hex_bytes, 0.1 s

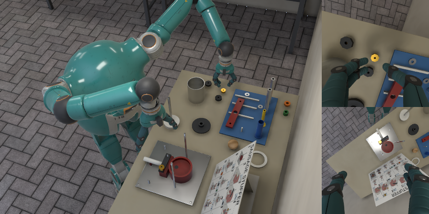R -114 1012 711, 0 100 0, 79 0 61, 126, tips 0 -75 146, 12 74 147, -12 74 147. L 191 1394 1280, 0 100 0, 98 0 -21, 32, tips 0 25 145, 12 -24 147, -12 -24 146. Base. Camera 1463, -7 77 63, 100 10 0

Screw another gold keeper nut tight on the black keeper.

80080080080080080000080080080080080080080080080080F80D80F8007F97D0BF6800800800800800800800800800800800800
